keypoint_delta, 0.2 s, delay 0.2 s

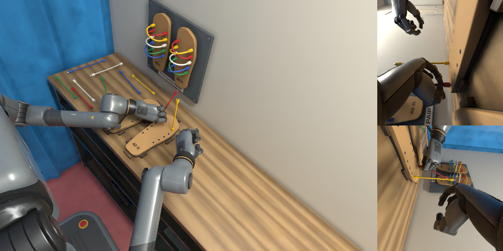R 129 642 484, 67 49 55, -46 -30 83, 8, tips 17 29 107, 25 64 109, 6 44 75, -13 40 67. L 0 729 674, 59 54 60, -80 30 52, 0, tips 18 -38 108, 24 -51 109, 6 -45 63, -14 -43 57. Base. Camera 779, 12 75 65, 99 -15 0

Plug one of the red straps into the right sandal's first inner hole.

R500500501503502496498499503t500500500i500500500m500500500r500500500 L499510503499502499499503499t505472480i498525477m500500499r500500500 B500500500
